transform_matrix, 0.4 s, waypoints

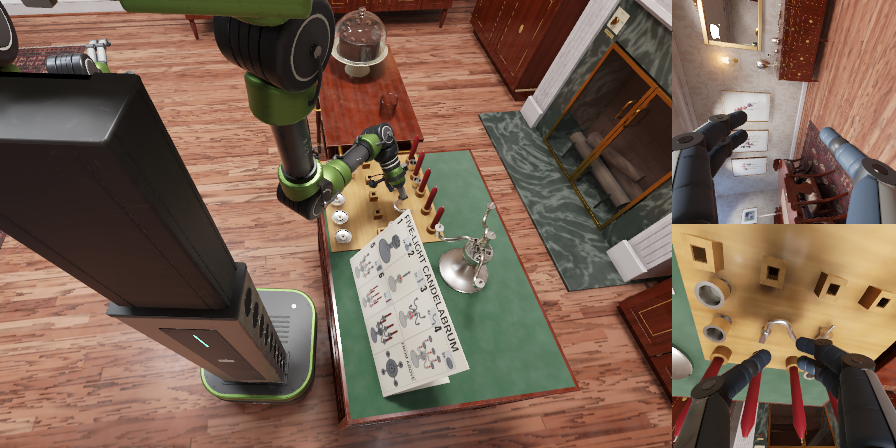R 351 -518 890, 14 -27 -95, 89 46 0, 27, tips 0 -23 145, 12 21 146, -12 21 146. L 501 326 1232, 95 24 -18, -17 -4 -98, 80, tips 0 49 146, 12 -48 147, -12 -48 147. Base. Camera -368 -304 1817, 53 -1 -85, 2 -100 2
right matrix: -0.437 0.888 0.140 0.351 0.848 0.459 -0.265 -0.518 -0.300 0.003 -0.954 0.890; gripper: 0.027; thumb: 0.000 -0.023 0.145; index: 0.012 0.021 0.146; middle: -0.012 0.021 0.146
left matrix: 0.245 -0.174 0.954 0.501 -0.970 -0.040 0.242 0.326 -0.004 -0.984 -0.179 1.232; gripper: 0.080; thumb: 0.000 0.049 0.146; index: 0.012 -0.048 0.147; middle: -0.012 -0.048 0.147
base: 0.000 0.000 0.000

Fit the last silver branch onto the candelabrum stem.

right matrix: -0.870 0.479 0.116 0.353 0.431 0.854 -0.291 -0.515 -0.239 -0.203 -0.949 0.873; thumb: 0.000 -0.022 0.146; index: 0.012 0.021 0.147; middle: -0.012 0.022 0.147
left matrix: 0.245 -0.174 0.954 0.502 -0.970 -0.041 0.241 0.326 -0.003 -0.984 -0.179 1.232; index: 0.012 -0.048 0.146; middle: -0.012 -0.048 0.146
